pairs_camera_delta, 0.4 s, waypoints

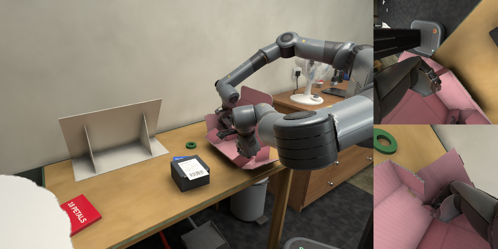R 219 36 1186, 42 87 25, -39 -8 92, 0, tips 16 36 123, 24 50 124, 6 51 124, -14 43 56. L 217 100 936, -9 16 98, -60 -80 7, 0, tips 17 -39 123, 24 -51 125, 6 -46 122, -13 -51 121. Base. Camera 592, -3 -91 -41

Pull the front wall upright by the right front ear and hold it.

R: position x=+1 y=+4 z=+3 rotation rx=-0.3 ry=+0.5 rz=+0.1 thumb thumb_x=+3 thumb_y=+25 thumb_z=-10 index index_x=-1 index_y=-13 index_z=-6 middle middle_x=+0 middle_y=-5 middle_z=-2 ring ring_x=+0 ring_y=+0 ring_z=+0 | L: position x=+22 y=-3 z=+17 rotation rx=-5.8 ry=-4.6 rz=+10.3 grip=+1 thumb thumb_x=+1 thumb_y=-4 thumb_z=-1 index index_x=+0 index_y=+2 index_z=-1 middle middle_x=+0 middle_y=-4 middle_z=+2 ring ring_x=+0 ring_y=+0 ring_z=+0 | base forward=+0 left=+0 turn_left=+0.0
